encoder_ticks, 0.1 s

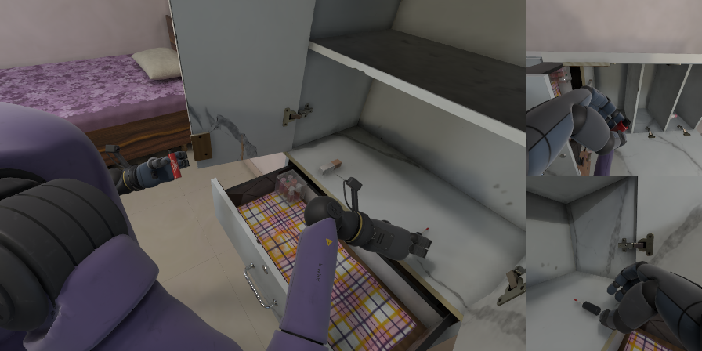R joints -16 44 29 112 -17 -88 121, 329 -703 205, 51 -56 -66, -53 -81 27, 27, tips 17 19 106, 26 61 106, 7 61 106. L joints 42 7 -78 91 30 19 137, 346 -191 281, -36 -68 64, -74 62 24, 10, tips 17 -24 105, 26 -50 107, 7 -50 107. Torso joints 394. Camera -24 -461 639, 72 13 -68, 23 -97 5
1864,2553,2378,3327,1854,1050,3427,27,17,19,106,26,61,106,7,61,106,2527,2124,1159,3085,2389,2260,3610,10,17,-24,105,26,-50,107,7,-50,107,394

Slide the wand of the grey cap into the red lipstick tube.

1863,2557,2387,3323,1867,1051,3424,27,17,19,106,26,62,107,7,61,106,2527,2124,1159,3086,2389,2258,3610,0,17,-40,101,26,-38,101,7,-45,105,393
